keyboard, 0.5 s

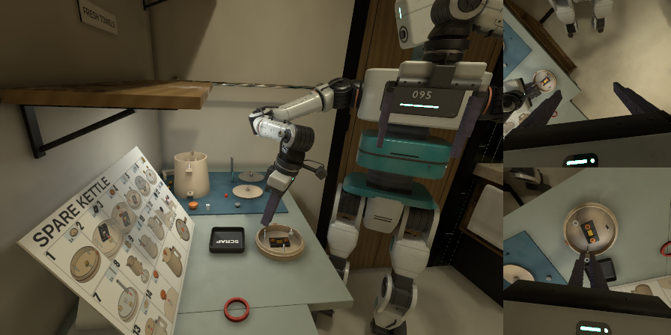R 62 384 607, -23 97 11, -41 1 -91, 13. L 358 123 503, 0 100 0, 92 0 -40, 128. Base. Camera 1261, 2 35 94, 100 -5 0

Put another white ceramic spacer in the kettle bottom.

R> f7 q1 x13
